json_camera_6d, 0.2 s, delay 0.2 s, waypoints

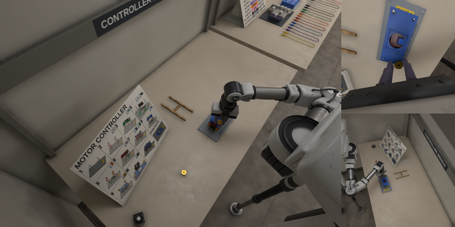R 237 40 953, -3 56 83, 99 14 -6, 28. Base. Camera 900, 2 -56 -83
{"arm": {"position": [0.237, 0.040, 0.953], "rotation": [0.155, -0.817, 0.556, 0.988, 0.145, -0.062], "gripper": 0.028}, "base": [0.000, 0.000, 0.000]}

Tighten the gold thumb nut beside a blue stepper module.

{"arm": {"position": [0.238, 0.039, 0.953], "rotation": [-0.674, -0.624, 0.394, 0.738, -0.548, 0.394], "gripper": 0.028}, "base": [0.000, 0.000, 0.001]}
